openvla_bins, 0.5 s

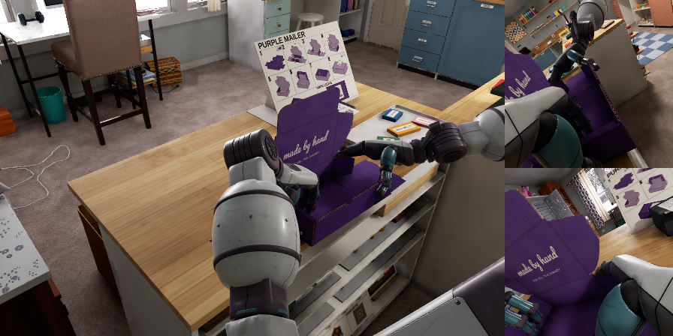R 263 24 1024, -71 67 -21, -61 -42 67, 119, tips 21 -27 144, 30 144 145, 6 143 147. L 105 111 921, 3 80 60, -73 43 -53, 35, tips 21 -29 153, 30 -85 154, 6 -84 154. Base. Camera 652, 0 -82 -57

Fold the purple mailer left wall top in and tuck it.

126 128 126 128 128 128 255 128 128 128 127 127 128 128 128 128 128 127 128 128 128 128 38 128 116 126 128 136 127 128 132 126 128 128 128
